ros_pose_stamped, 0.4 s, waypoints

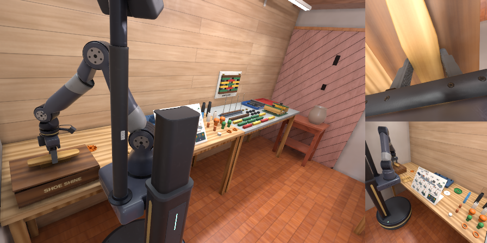R 300 326 131, 3 3 -100, -100 -6 -3, 52. Base. Camera -592 360 688, 69 -61 -39, -62 -78 12
pose: {position: {x: 0.2996, y: 0.3260, z: 0.1309}, orientation: {x: -0.728, y: 0.685, z: -0.001, w: 0.021}}
gripper: {position: 0.0520}
base: {forward: 0.0000, left: 0.0000, turn_left: 0.000}

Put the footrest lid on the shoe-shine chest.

pose: {position: {x: 0.2972, y: 0.3216, z: 0.1299}, orientation: {x: -0.728, y: 0.685, z: -0.003, w: 0.016}}
gripper: {position: 0.0421}
base: {forward: 0.0000, left: 0.0002, turn_left: 0.000}
